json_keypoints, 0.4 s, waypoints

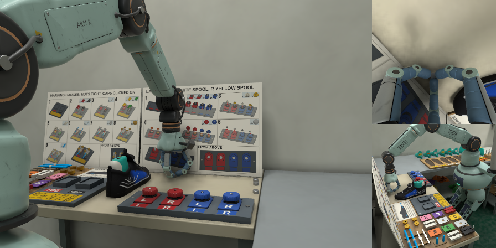R 606 -6 2, 0 0 -100, -50 86 0, 10, tips 0 -15 132, 11 5 132, -11 6 132. Base. Camera -264 -337 265, 95 31 -10, 30 -95 -4
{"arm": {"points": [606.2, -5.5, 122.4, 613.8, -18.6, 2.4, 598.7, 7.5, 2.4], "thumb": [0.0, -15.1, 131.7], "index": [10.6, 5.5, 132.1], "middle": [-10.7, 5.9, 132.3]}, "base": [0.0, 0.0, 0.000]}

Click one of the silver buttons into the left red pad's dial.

{"arm": {"points": [595.2, -3.8, 142.4, 600.2, -12.5, 22.4, 590.2, 4.8, 22.4], "thumb": [0.0, -12.5, 129.9], "index": [6.0, 3.1, 128.5], "middle": [-5.7, 2.9, 128.3]}, "base": [-0.5, -0.2, 0.000]}
